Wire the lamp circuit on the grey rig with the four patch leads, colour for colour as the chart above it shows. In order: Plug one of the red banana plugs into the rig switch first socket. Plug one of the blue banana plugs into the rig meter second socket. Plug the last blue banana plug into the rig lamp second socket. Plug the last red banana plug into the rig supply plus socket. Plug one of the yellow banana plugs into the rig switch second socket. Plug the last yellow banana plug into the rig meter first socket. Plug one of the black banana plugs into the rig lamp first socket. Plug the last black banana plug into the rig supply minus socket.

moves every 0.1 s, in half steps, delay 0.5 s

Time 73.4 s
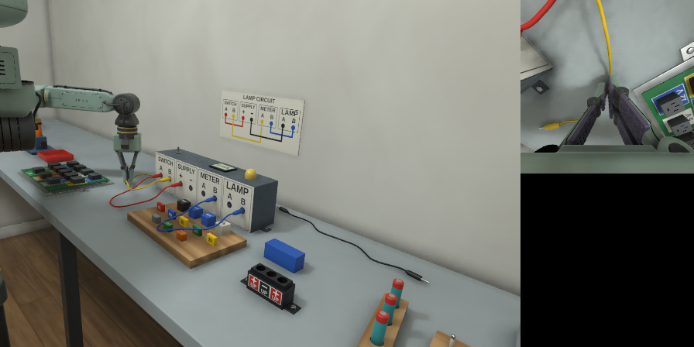C516 R393588522500600500403499474005e304527511

hold
hold
R500492500500506500500
R502482502502514498500
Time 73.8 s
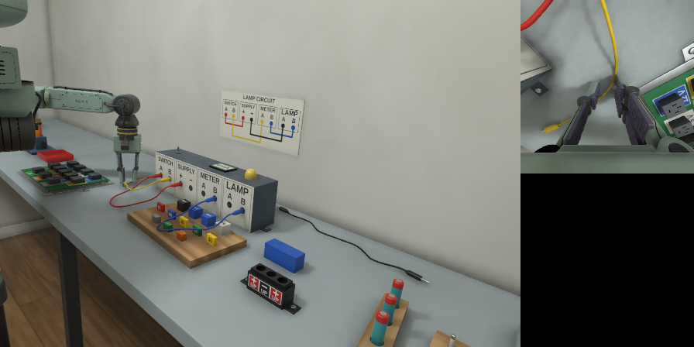C516 R393588522500600500403500474026e304527511

R506468509504530497500e500484498
R511460520508544497500
R524450537517562495500
R536452551527574494500
R547460566538580496500e516492510
R554472574546580497500e515490508
R557486576546572499500
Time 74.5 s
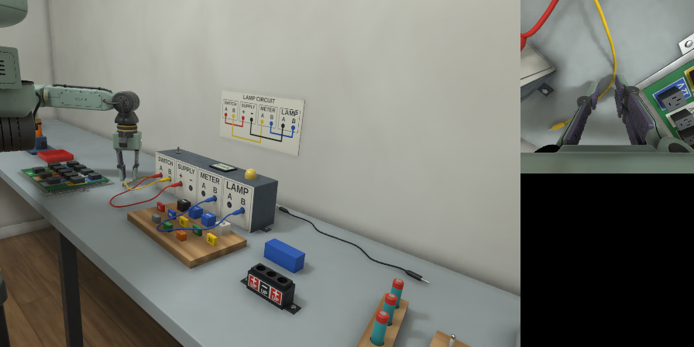C516 R394585523501600501401501484026e304526511

R549502569541560502500
R537512553529542506500
R526518538519530505500
R516518522509516503500
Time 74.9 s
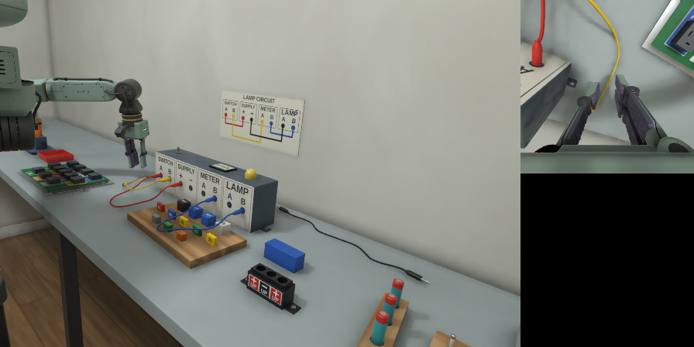C516 R400576533508598516406502533026e306524512

R508516511502506502500
R502510502
R500504500
hold
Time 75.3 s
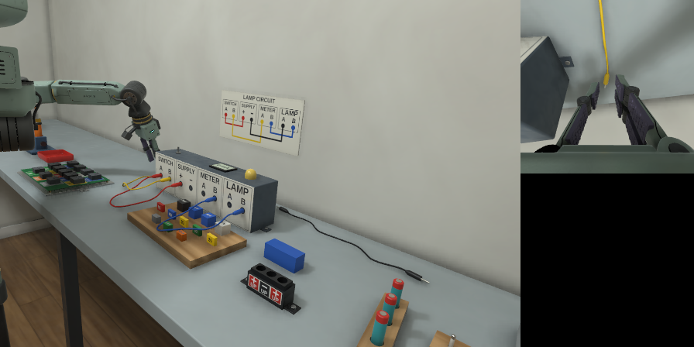C516 R411575547518591537429487569026e309525515

hold
R500506502492500503500
R503512506485500508500e520494511
R504522512472500515500e538496520
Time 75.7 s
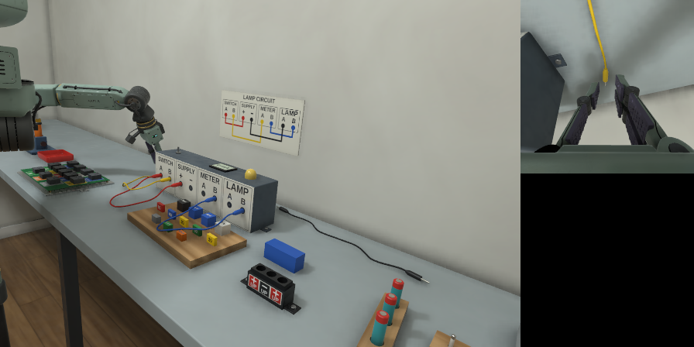C516 R413578550519590539434483573026e311526516

R506528515462502518500e555500528
R509534517457502521500
R508538515461502520500
R506536511472500515500
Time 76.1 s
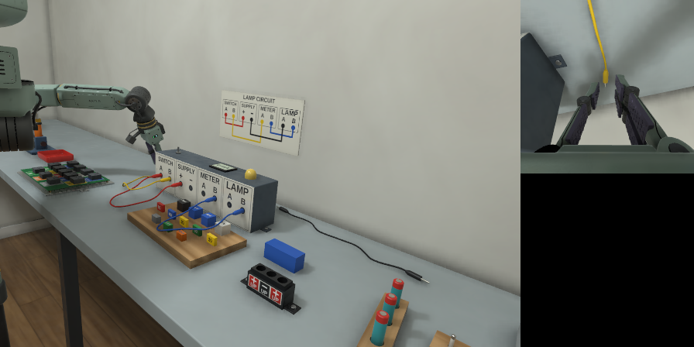C516 R413579550518592536434484574026e311527516

R501534506485500508500
R498524502
R500514500498500500474
R500506500
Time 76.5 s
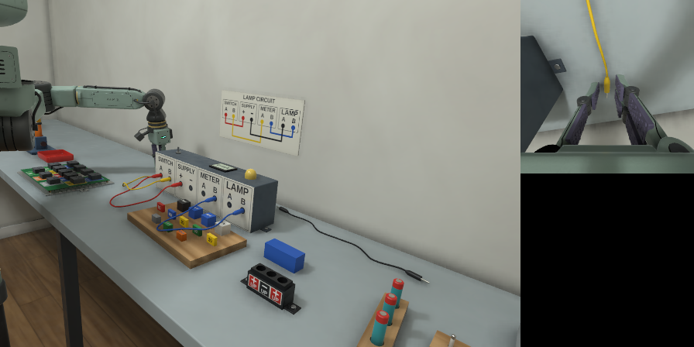C516 R414585553506599510436496577026e322527521

R500504500
hold
hold
hold
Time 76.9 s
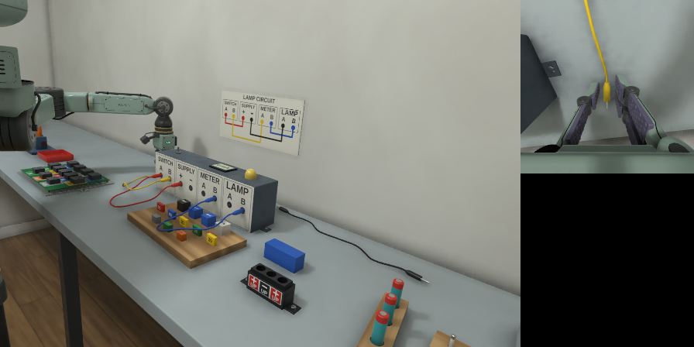C516 R414590554500600500437500577026e329530524

hold
hold
hold
R500494500
